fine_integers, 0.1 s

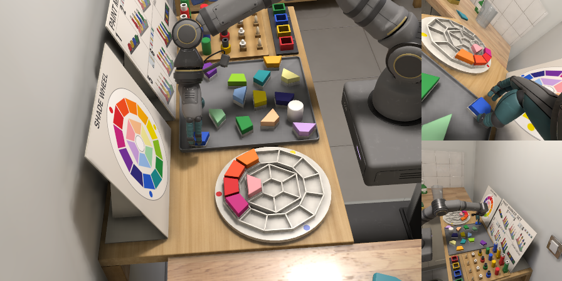R 548 106 47, 0 0 -100, 10 99 0, 40, tips 13 13 105, 18 66 106, 4 65 105. Base. Camera 468 880 865, 5 -67 -74, -100 2 -8
54806,10642,4685,-1576,-31370,29,3987,1318,1313,10456,1813,6575,10555,368,6545,10507,0,0,0

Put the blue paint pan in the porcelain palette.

54696,10694,3035,-1565,-31366,29,4016,1333,1287,10457,1808,6600,10553,372,6607,10503,5,3,2
